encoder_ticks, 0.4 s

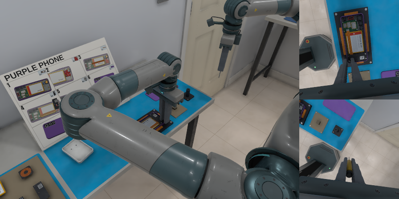R joints 122 57 -102 125 -67 93 -135, 460 -287 1000, 0 0 -100, 36 -93 0, 14. L joints 99 23 -93 116 -83 87 1, 496 39 880, 0 0 -100, 100 -2 0, 13. Torso joints 579. Base. Camera 83 537 1545, 53 -53 -66, -70 -71 0
3440,2695,892,3465,1284,3109,513,14,3170,2309,991,3363,1107,3039,2058,13,579,0,0,2048

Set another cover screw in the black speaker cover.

3440,2695,892,3465,1284,3109,513,0,3175,2311,995,3363,1114,3043,2056,13,579,0,0,2048
